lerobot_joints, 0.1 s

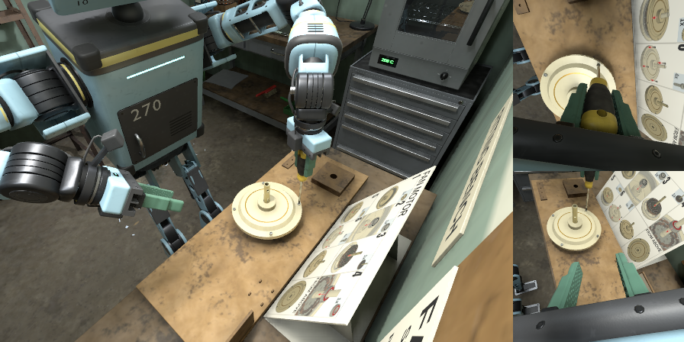R joints 138 71 -119 123 -61 38 -52, 447 -202 288, 34 70 -63, 93 -15 34, 46. L joints 132 17 -124 81 -60 71 121, 535 113 211, 0 0 -100, 94 -35 0, 31. Torso joints 484. Base. Camera 807 -335 694, -50 51 -69, 73 69 -2
{"right_j1.pos": 138.0, "right_j2.pos": 71.0, "right_j3.pos": -119.4, "right_j4.pos": 122.6, "right_j5.pos": -60.7, "right_j6.pos": 37.5, "right_j7.pos": -51.6, "right_grip.pos": 42, "left_j1.pos": 131.9, "left_j2.pos": 17.1, "left_j3.pos": -124.4, "left_j4.pos": 81.4, "left_j5.pos": -59.7, "left_j6.pos": 70.8, "left_j7.pos": 120.9, "left_grip.pos": 29, "t1.pos": 484.1, "forward.pos": 0.0, "left.pos": 0.0, "turn_left.pos": 0.0}

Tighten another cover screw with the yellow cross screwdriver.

{"right_j1.pos": 138.1, "right_j2.pos": 71.0, "right_j3.pos": -119.3, "right_j4.pos": 122.6, "right_j5.pos": -60.7, "right_j6.pos": 37.6, "right_j7.pos": -51.5, "right_grip.pos": 42, "left_j1.pos": 130.0, "left_j2.pos": 18.4, "left_j3.pos": -121.1, "left_j4.pos": 81.8, "left_j5.pos": -62.9, "left_j6.pos": 72.5, "left_j7.pos": 93.9, "left_grip.pos": 0, "t1.pos": 483.5, "forward.pos": 0.0, "left.pos": 0.0, "turn_left.pos": 0.0}
